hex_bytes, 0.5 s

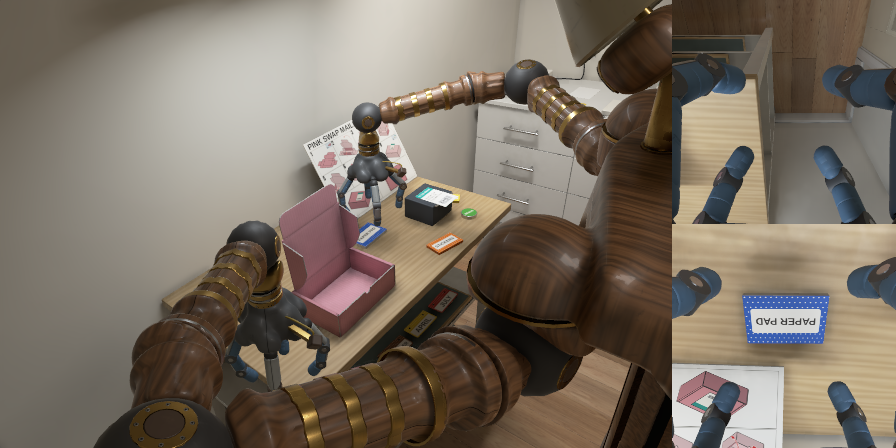R 39 762 1264, 0 100 0, -100 0 -10, 138, tips 0 -79 179, 79 0 179, 0 79 179, -79 0 179. L -167 705 609, 0 100 0, 5 0 -100, 93, tips 0 56 179, 56 0 179, 0 -56 179, -56 0 179. Base. Camera 1683, -5 54 84, 100 10 0

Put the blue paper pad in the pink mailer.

7178E0B048008008004B78008008008008008008008008008008008007F97FD804800800800869800800800800800800800800800800800800800800800
